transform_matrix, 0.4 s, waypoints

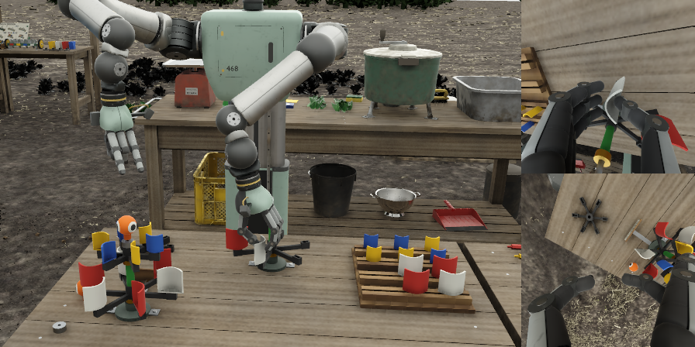R 554 -291 1131, -1 -1 -100, 81 59 -1, 36, tips 0 -27 129, 23 99 133, 0 26 131, -23 102 129. L 595 77 949, 4 24 -97, -19 -95 -25, 17, tips 0 18 144, 23 -15 146, 0 -17 147, -23 -15 146. Base. Camera 1872 167 1550, -95 -7 -31, -8 100 1
right matrix: -0.590 0.808 -0.010 0.554 0.808 0.590 -0.008 -0.291 0.000 -0.013 -1.000 1.131; gripper: 0.036; thumb: 0.000 -0.027 0.129; index: 0.023 0.099 0.133; middle: 0.000 0.026 0.131; ring: -0.023 0.102 0.129
left matrix: 0.981 -0.190 0.042 0.595 -0.195 -0.950 0.245 0.077 -0.006 -0.248 -0.969 0.949; gripper: 0.017; thumb: 0.000 0.018 0.144; index: 0.023 -0.015 0.146; middle: 0.000 -0.017 0.147; ring: -0.023 -0.015 0.146
base: 0.000 0.000 0.000

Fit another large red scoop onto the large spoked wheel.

right matrix: -0.590 0.808 -0.011 0.554 0.808 0.590 -0.008 -0.291 0.000 -0.014 -1.000 1.131; thumb: 0.000 -0.028 0.129; index: 0.023 0.102 0.129; middle: 0.000 0.027 0.130; ring: -0.023 0.102 0.130
left matrix: 0.994 -0.102 0.047 0.597 -0.111 -0.964 0.241 0.083 0.021 -0.244 -0.969 0.989; gripper: 0.018; thumb: 0.000 0.019 0.144; index: 0.023 -0.016 0.147; ring: -0.023 -0.016 0.147
